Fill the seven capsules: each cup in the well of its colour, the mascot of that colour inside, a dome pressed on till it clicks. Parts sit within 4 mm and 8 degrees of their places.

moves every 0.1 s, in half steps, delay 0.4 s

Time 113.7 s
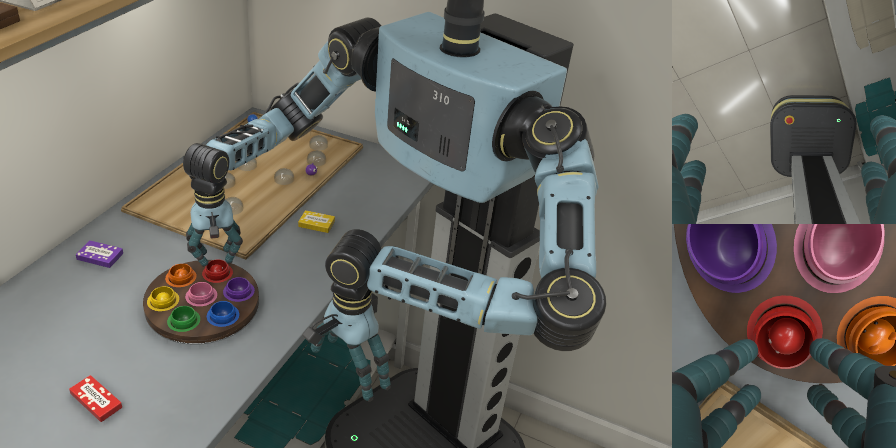C536 R444746558500600500403500478034t518475631i519525631m481525631r481475631e485698623 L513727465500600500436500577112t519566631i519434631m481434631r481566631e586673441

R525500557500478500500
R537500583500476500500
R548500608500474500500e557450600
R556498624500474500500e575438608
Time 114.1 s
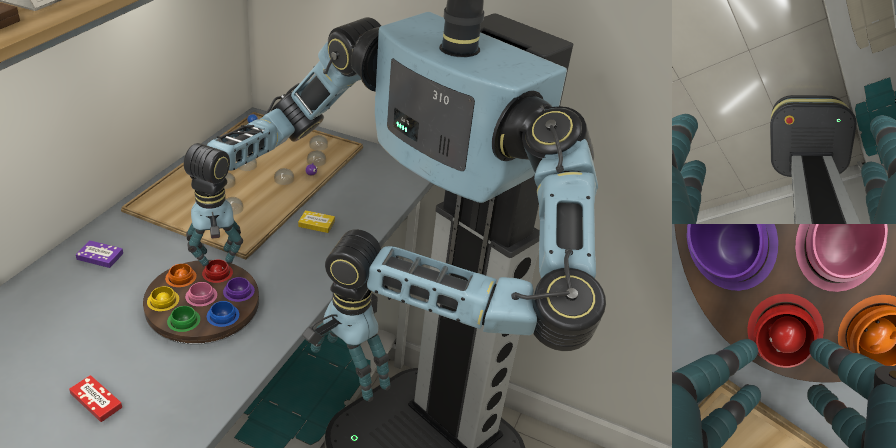C536 R445746560500600500403500475035t518474631i519526631m481525631r481474631e485698625 L513727465500600500436500577112t519566631i519434631m481434631r481566631e586673441

R561498635500474500500e593432604
R562498640500472500500
R564498641503472500500
R562498643503472500500e647448549
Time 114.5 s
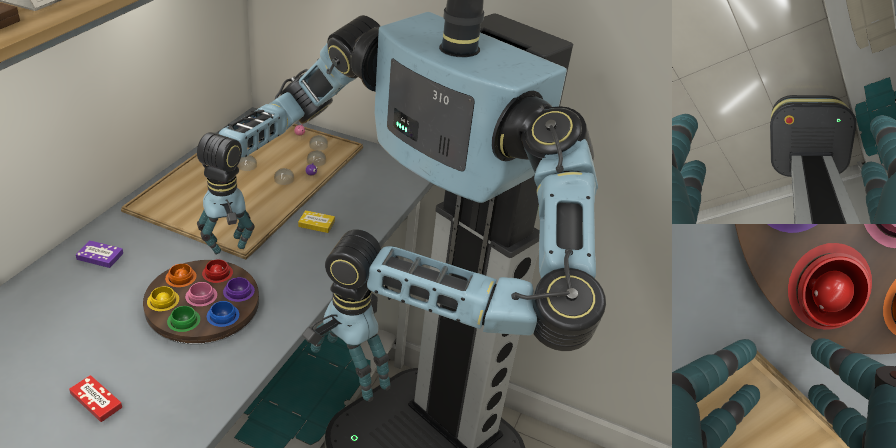C536 R450746572500600499407500464036t518474631i519526631m481526631r481474631e490693635 L513727465500600500436500577112t519566631i519434631m481434631r481566631e586673441

R561498645503474500500e665468520
R562498647503474502500e677484489
R563498649504474501500e670490469
R566500648504474501500e655494451
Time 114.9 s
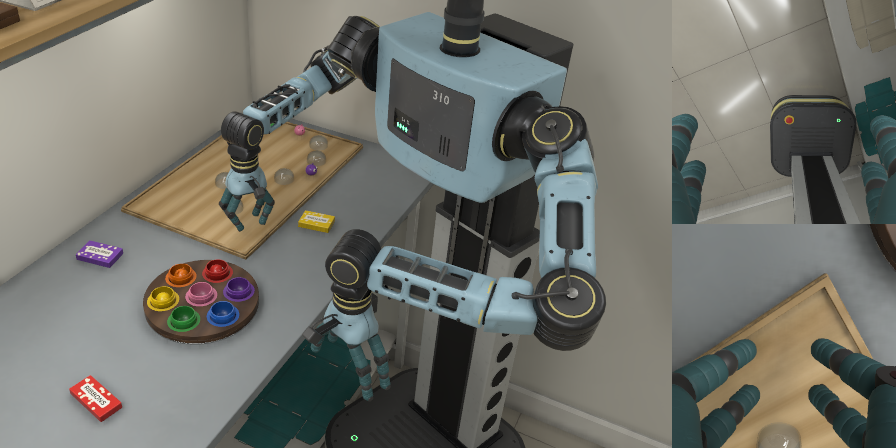C536 R459746593500600499413499451036t518474631i519526631m481526631r481474631e506683650 L513727465500600500436500577112t519566631i519434631m481434631r481566631e586673441

R567500647503474500500e636498440
R567502647503476500500e617504433
R567502647503474500500e596510431
R568502642503474500500e572516434
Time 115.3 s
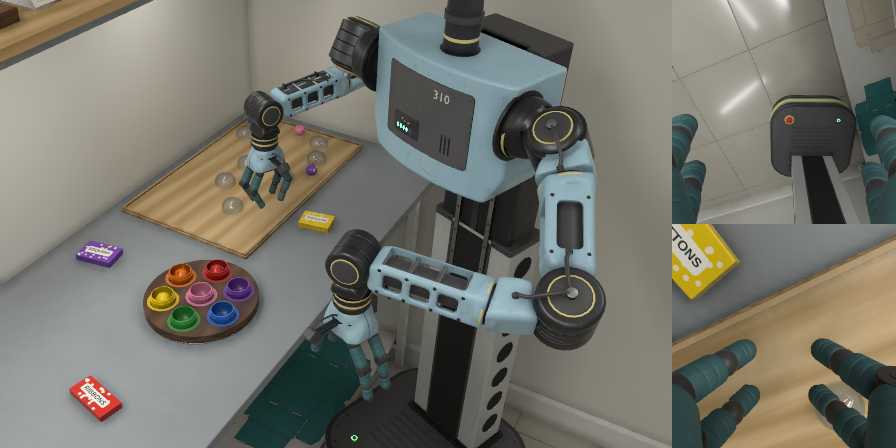C536 R469746618500600499422499437036t518474631i519526631m481526631r481474631e538678650 L513727465500600500436500577112t519566631i519434631m481434631r481566631e586673441

R565502633501474498500e550522440
R558502618501474498500e530526450
R547504593501474498500e517526463
R536504567501476498500e508524471
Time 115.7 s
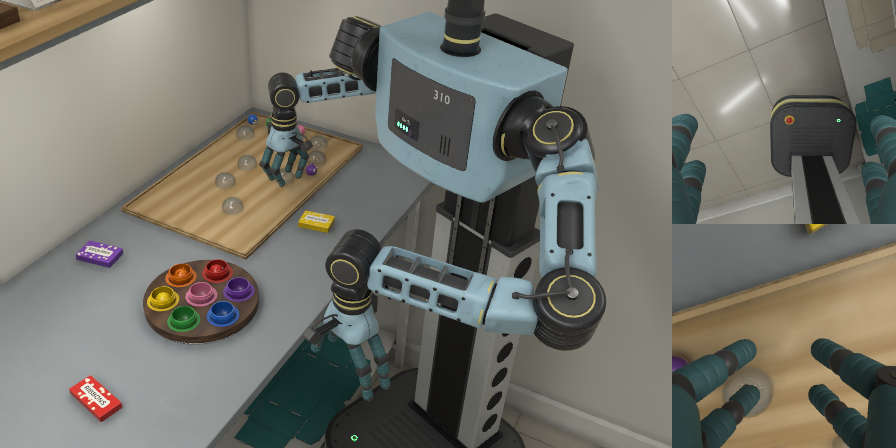C536 R477746638499600499430499428036t518474631i519526631m481526631r481474631e551678643 L513727465500600500436500577112t519566631i519434631m481434631r481566631e585673441

R523504541500482500500e503516482
Re501510488
hold
hold
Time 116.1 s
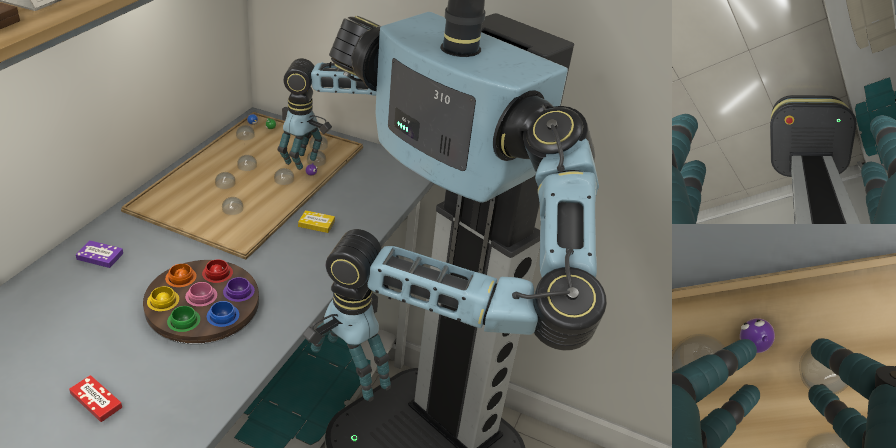C536 R485745656500600500442500419036t518474631i519526631m481526631r481474631e558681635 L513727465500600500436500577112t519566631i519434631m481434631r481566631e586673441

hold
hold
hold
hold
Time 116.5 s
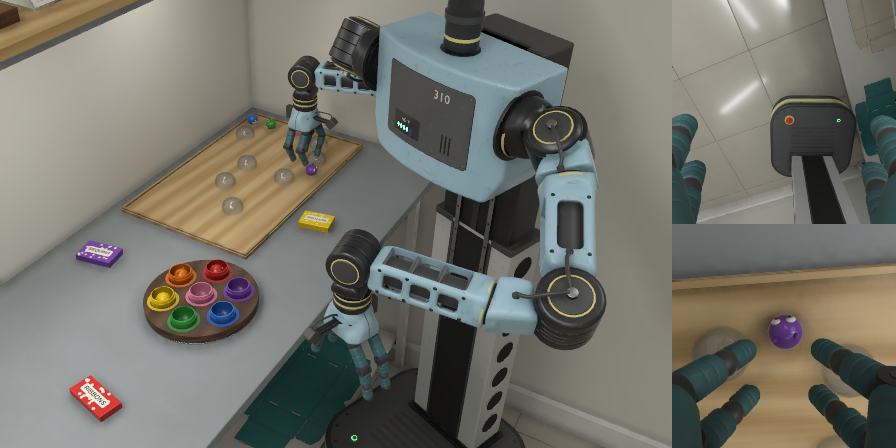C536 R487746660500600500447499415036t518474631i519526631m481526631r481474631e558683633 L513727465500600500436500577112t519566631i519434631m481434631r481566631e586673441

R501500498
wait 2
R500500500500506500500e497510493
R500504500500510500500e495520487
R500518500e490532476
R501534498e486540468
R501540498e484540467
R501538498e487534471
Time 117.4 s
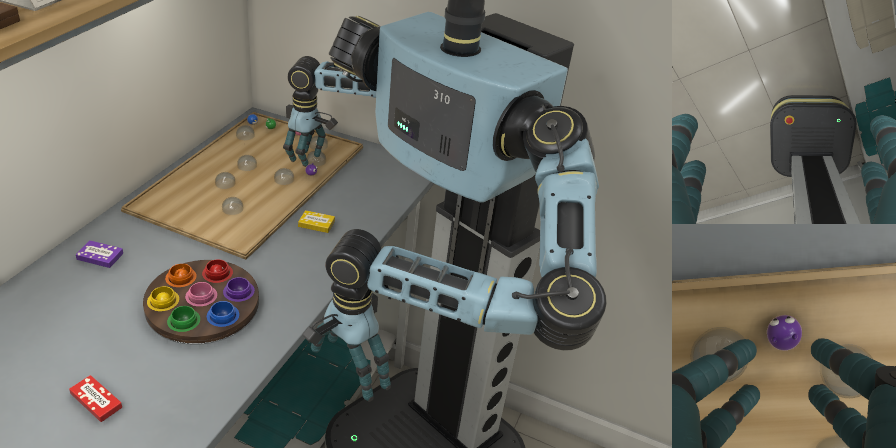C536 R487746660500600500446500416036t518474631i519526631m481526631r481474631e558684632 L513727465500600500436500577112t519566631i519434631m481434631r481566631e586673441

R501526498
hold
hold
hold
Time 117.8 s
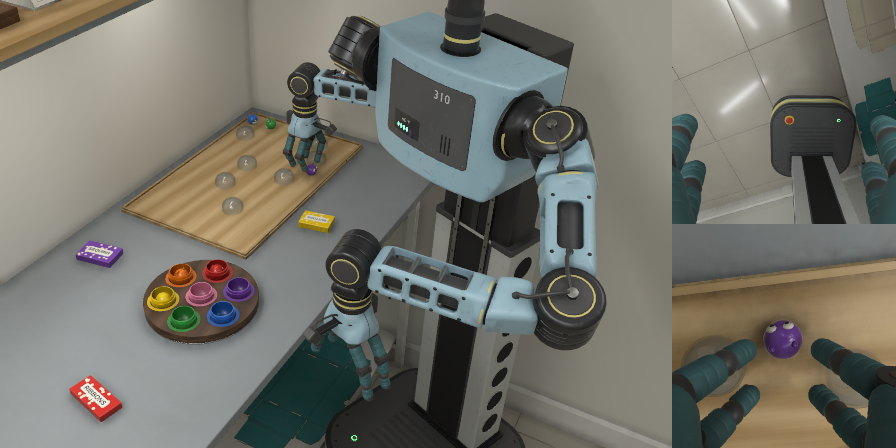C536 R487751660500600499443499418036t518474631i519526631m481526631r481474631e556690627 L513727465500600500436500577112t519566631i519434631m481434631r481566631e586673441

hold
Rt500506500i500494500m500494500r500506500
Rt500510500i500490500m500490500
Rt500505500i500495500m500495500
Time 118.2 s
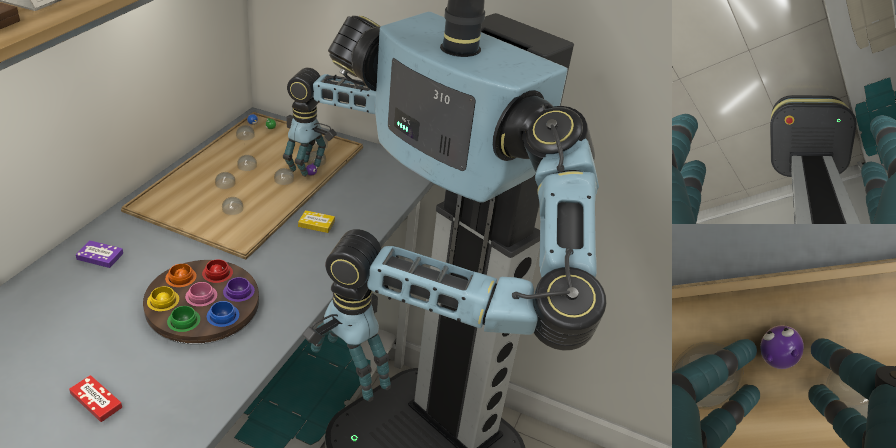C536 R487753659500600500443500418036t518474631i519526631m481526631r481474631e555692626 L513727465500600500436500577112t519566631i519434631m481434631r481566631e586673441

Rt500505500i500494500m500495500r500506500
Rt500502499i500497499m500499499r500501499
Rt500505498i500492497m500494498r500506498
R502498501t500507497i500490496m500492497r500507497
R502486501t500506498m500493498
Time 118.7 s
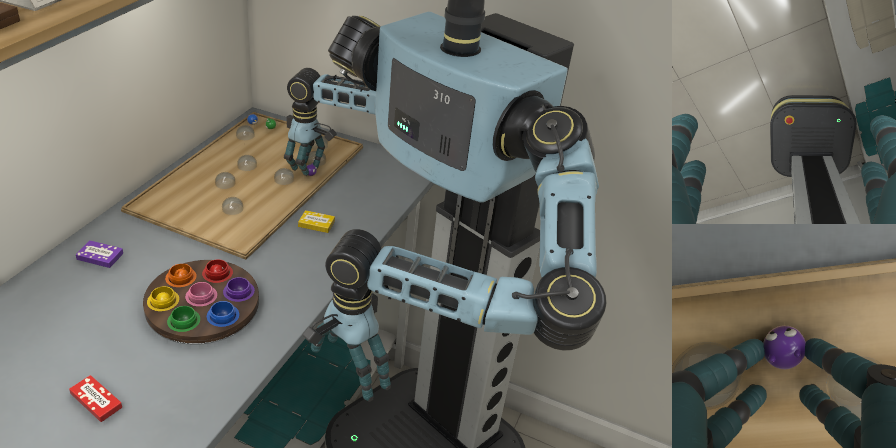C536 R487753659500600500443500418025t518480632i519521632m481519631r481479631e555692626 L513727465500600500436500577112t519566631i519434631m481434631r481566631e586673441

R502470501i500490497
R500456500
R501450498501502498500
R497456488500508500500
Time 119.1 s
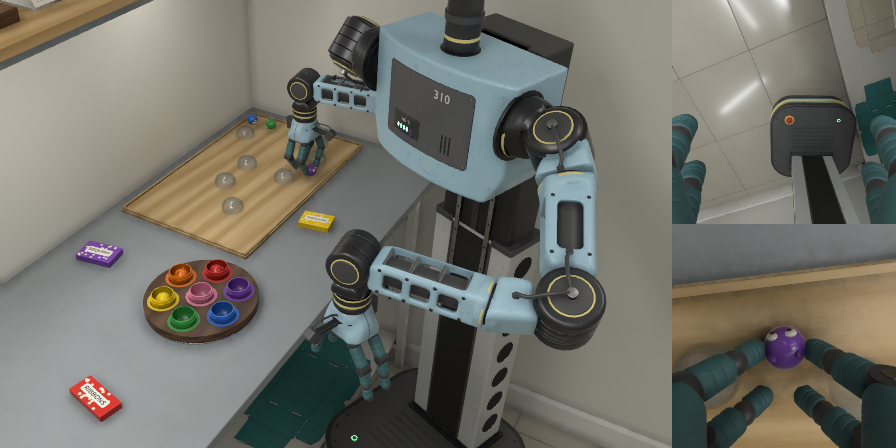C536 R487753659500600500443500418023t518481631i519520631m481512629r481486629e555691626 L513727465500600500436500577112t519566631i519434631m481434631r481566631e586673441

R494468471500514500500
R485482445500520500500
R478492418500522500500
R472496391500522500500e491534457
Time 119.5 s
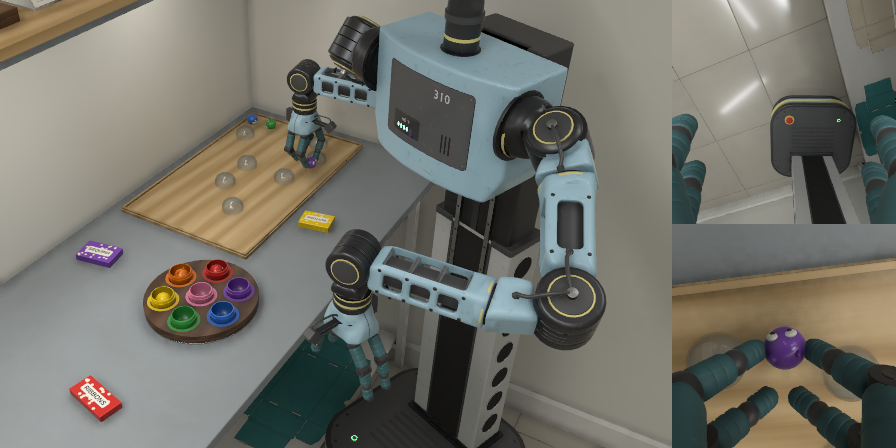C536 R487747659500600500443500418023t518481631i519520631m481511628r481488628e556690627 L513727465500600500436500577112t519566631i519434631m481434631r481566631e585673441

R466498372500522500500
R463498363500522500500e485532462
R460500356500522500500e480526476
R460500356497522500500e476522493
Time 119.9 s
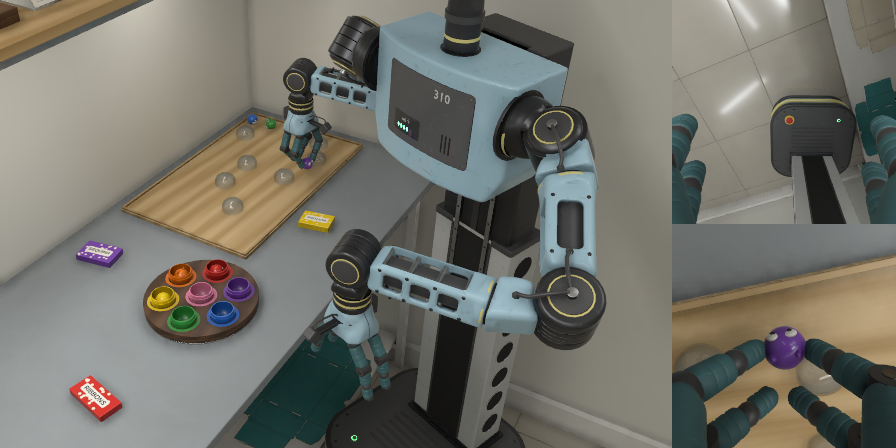C536 R484744648500600501433500425023t518481631i519520631m481511628r481488628e556693623 L513727465500600500436500577112t519566631i519434631m481434631r481566631e585673441

R461500354497524500500e466526496
R461500354497524500500
R463500356497524500500
R461498354497522500500
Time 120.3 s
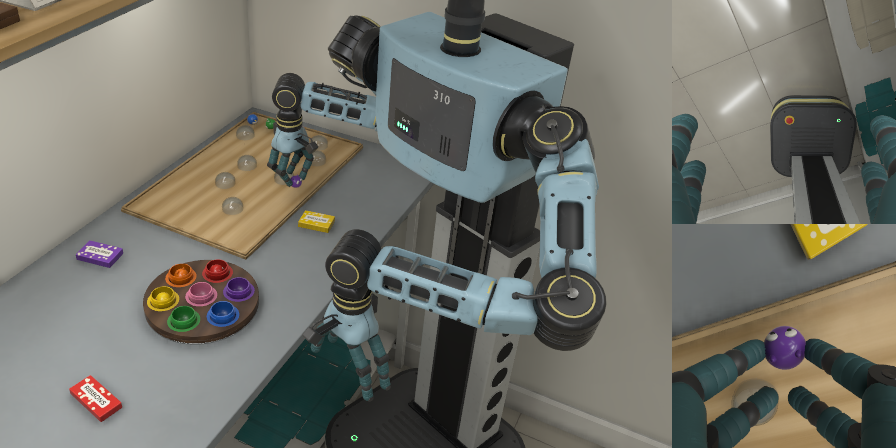C536 R479744629500600501426501433023t518481631i519520631m481511628r481488628e554697619 L513727465500600500436500577112t519566631i519434631m481434631r481566631e585673441

R461498354499522502500
R461498354499522502500
R461498354499522502500
R461498354497522500500
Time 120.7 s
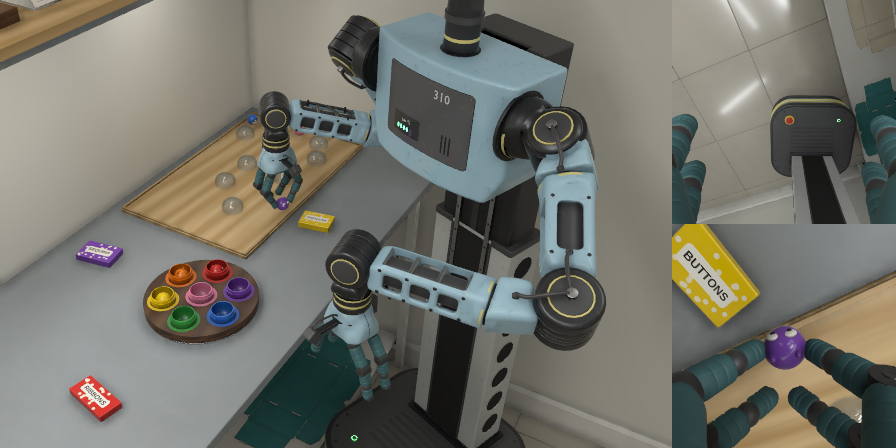C536 R472744604500600501417501444023t518481631i519520631m481511628r481488628e546703614 L513727465500600500436500577112t519566631i519434631m481434631r481566631e585673441

R461498354497522500500
R461498354497522500500
R462498357499522502500
R465498367499522502500
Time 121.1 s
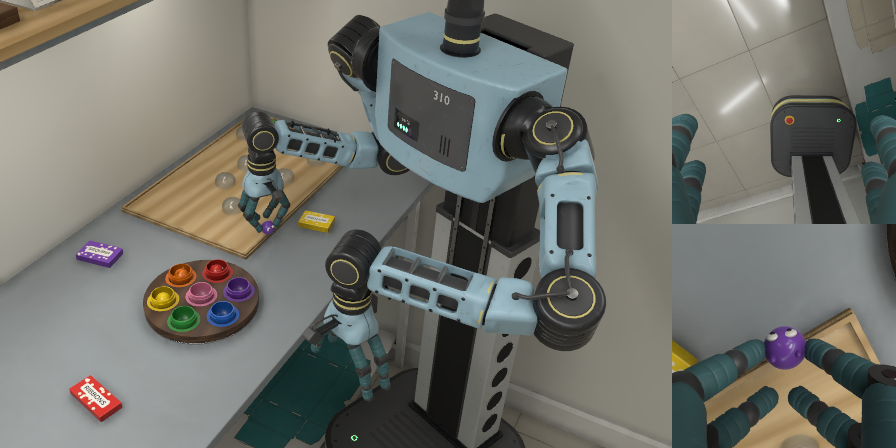C536 R466744581500600501411501455023t518481631i519520631m481511628r481488628e536710604 L513727465500600500436500577112t519566631i519434631m481434631r481566631e586673441

R469498382499522502500e447500423
R476498407499522502500e454498447
R483498431497522500500e465496463
R489498460497516500500
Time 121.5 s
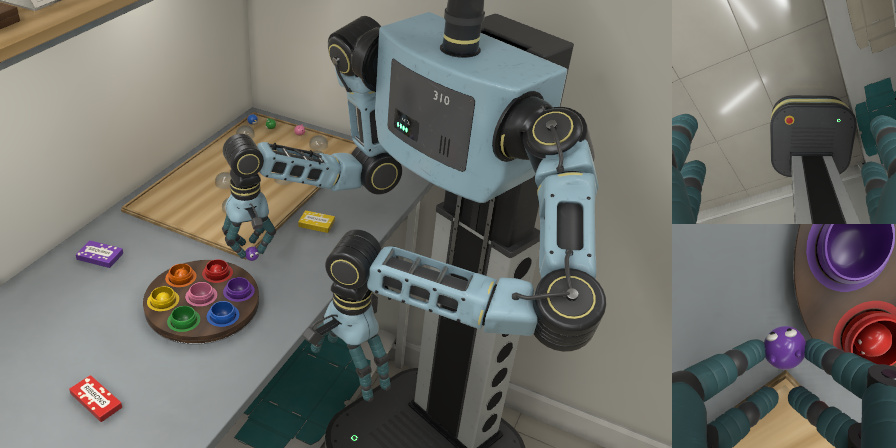C536 R460744558500600501406501466023t518481631i519520631m481511628r481488628e525713589 L513727465500600500436500577112t519566631i519434631m481434631r481566631e586673441

hold
hold
hold
R502500501
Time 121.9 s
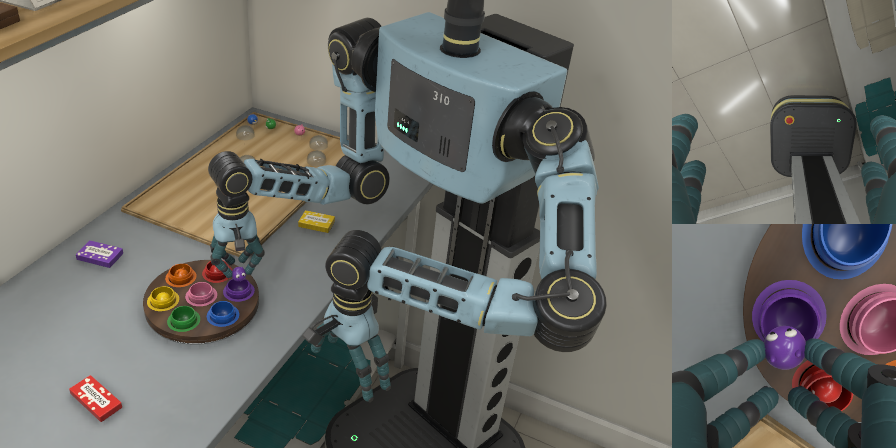C536 R457744546500600501403501476023t518481631i519520631m481511628r481488628e520713583 L513727465500600500436500577112t519566631i519434631m481434631r481566631e586673441

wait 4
R501500506
hold
hold
hold
R502498501
